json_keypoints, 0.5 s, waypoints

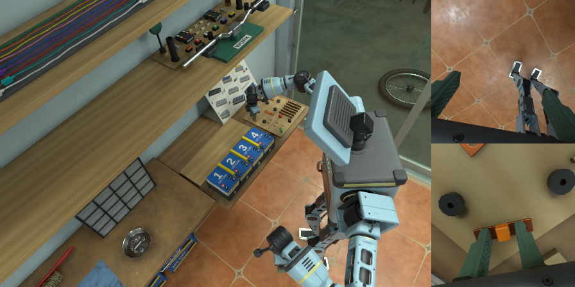R 443 -566 27, 0 0 -100, -49 87 0, 30. L 312 381 230, 0 0 -100, 15 -99 0, 104. Base. Camera 357 728 1474, 17 -59 -79, -98 -10 -14
{"right": {"points": [443.1, -567.0, 147.0, 455.7, -588.3, 26.9, 430.9, -544.5, 27.1]}, "left": {"points": [311.7, 381.1, 349.6, 321.5, 319.9, 229.7, 302.4, 442.3, 229.6]}, "base": [0.0, 0.0, 0.000]}

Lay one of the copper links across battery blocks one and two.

{"right": {"points": [443.1, -566.8, 145.0, 448.3, -575.3, 25.0, 438.3, -557.5, 25.0]}, "left": {"points": [312.3, 380.9, 349.3, 322.0, 319.6, 229.3, 302.9, 442.1, 229.3]}, "base": [0.1, 0.0, 0.000]}
